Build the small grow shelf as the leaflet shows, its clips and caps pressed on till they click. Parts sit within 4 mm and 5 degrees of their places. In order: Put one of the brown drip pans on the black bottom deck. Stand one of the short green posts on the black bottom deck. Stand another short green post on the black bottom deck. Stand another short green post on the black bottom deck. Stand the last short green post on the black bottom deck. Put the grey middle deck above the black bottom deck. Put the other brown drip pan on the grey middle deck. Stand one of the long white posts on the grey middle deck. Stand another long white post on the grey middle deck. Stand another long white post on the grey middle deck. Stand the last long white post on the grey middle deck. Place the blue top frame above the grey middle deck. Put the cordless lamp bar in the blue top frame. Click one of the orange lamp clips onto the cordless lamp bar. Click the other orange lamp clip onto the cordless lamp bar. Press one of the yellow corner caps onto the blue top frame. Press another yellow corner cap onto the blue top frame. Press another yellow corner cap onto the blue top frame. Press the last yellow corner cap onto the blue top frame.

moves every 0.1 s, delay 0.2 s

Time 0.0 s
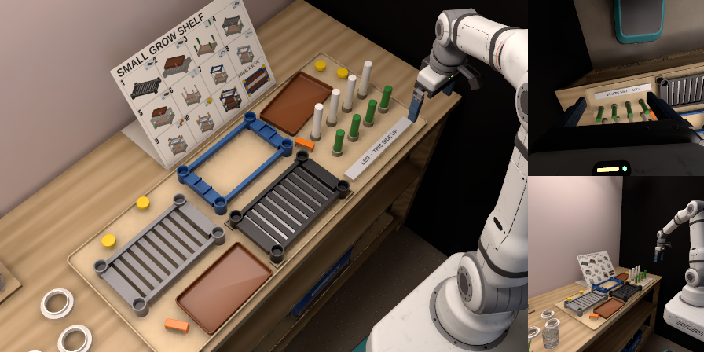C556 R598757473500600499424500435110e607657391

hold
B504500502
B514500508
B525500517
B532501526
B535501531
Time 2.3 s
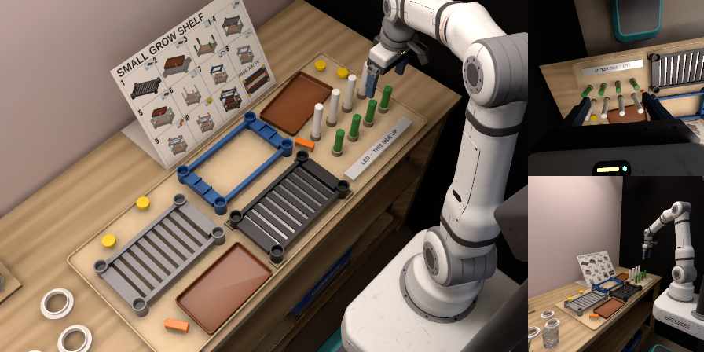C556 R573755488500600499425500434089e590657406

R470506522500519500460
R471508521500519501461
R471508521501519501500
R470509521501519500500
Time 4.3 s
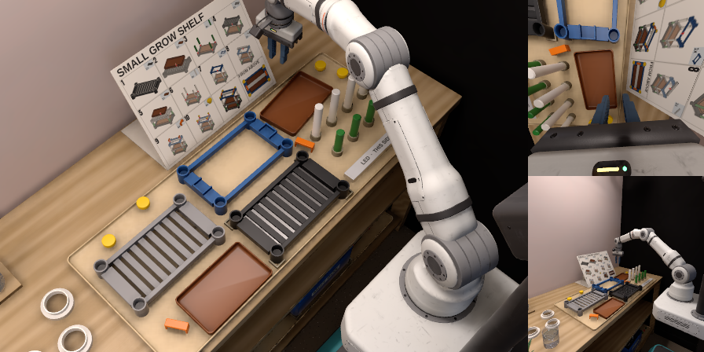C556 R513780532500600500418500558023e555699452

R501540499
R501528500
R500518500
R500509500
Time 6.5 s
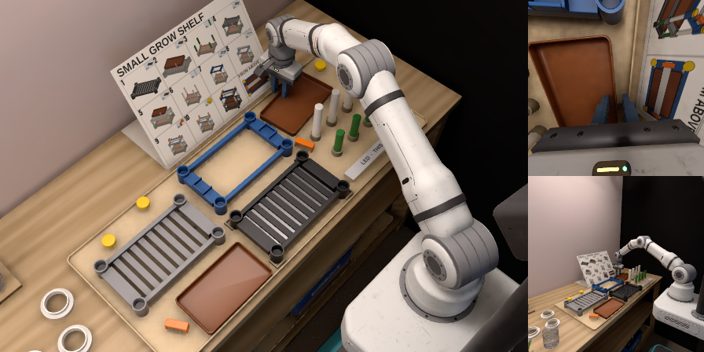C556 R515815533500600499419500558023e553713460

R500500500500500500494
hold
R500500500500500500496
hold
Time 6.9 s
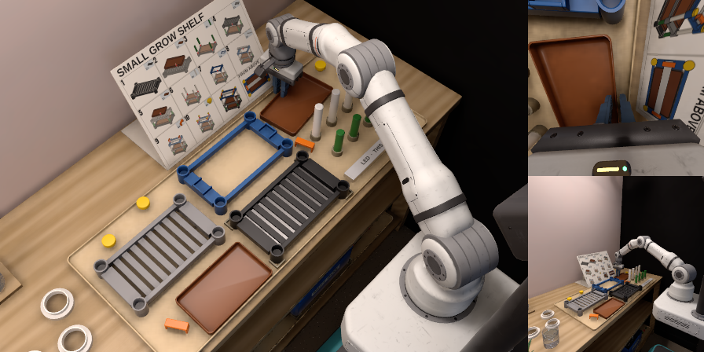C556 R516815533500600499419500558011e553713460

R500499499500500500497
hold
hold
R500495500
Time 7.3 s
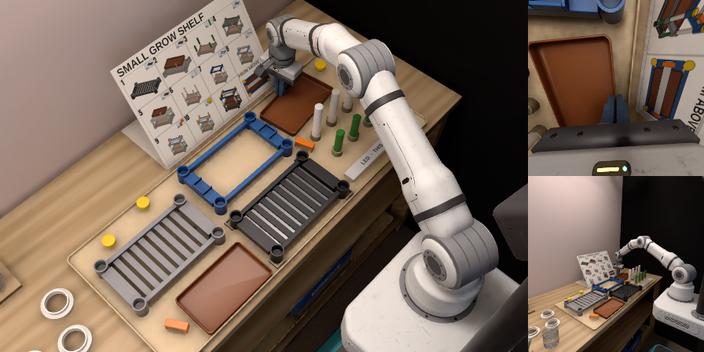C556 R516815533500600499419500558002e553713460

R500487500
R500476500500500500504
R500466499
R500457498
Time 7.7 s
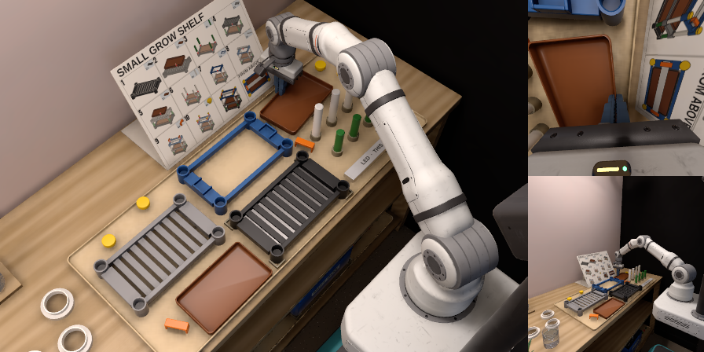C556 R515812533500600499419500558002e553712459

R500450494
R500448489500501499500
R499450483
R498456475499501500500
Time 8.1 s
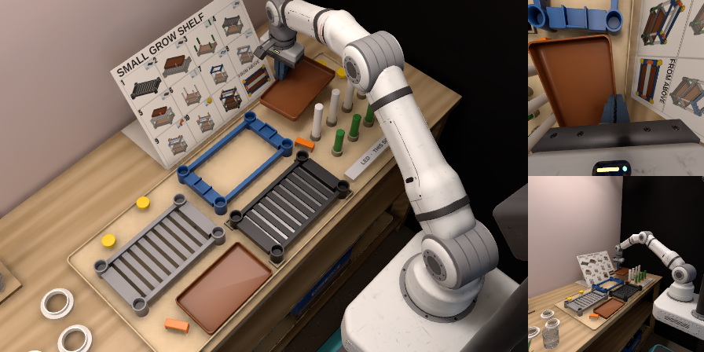C556 R515794532500600500419500558002e555703455

R498463468499501500500
R498472461500502500500
R497482454500502500500
R496491450499502500500
